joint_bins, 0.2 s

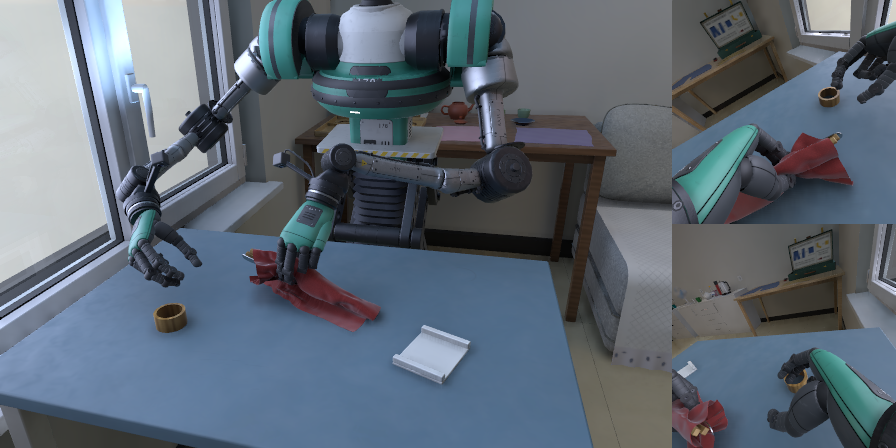R joints 12 48 -14 91 97 -42 5, 519 -234 73, 1 79 -62, 100 -1 0, 45, tips 15 16 124, 24 76 125, 7 77 125, -10 40 66, -21 39 59. L joints 35 17 -57 105 10 -75 63, 460 -61 54, -2 -24 -97, -100 6 1, 3, tips 15 -33 125, 25 -51 126, 6 -51 127, -10 -43 56, -22 -42 50. Torso joints 262. Base. Camera 1180 264 478, -88 -29 -39, -30 95 -3

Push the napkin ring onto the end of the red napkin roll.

108 120 144 132 153 126 112 98 128 129 128 128 126 128 128 126 128 128 128 128 128 128 128 127 129 130 130 129 129 130 0 128 128 128 128 128 128 128 128 128 128 128 128 128 128 128 128 128 128 128
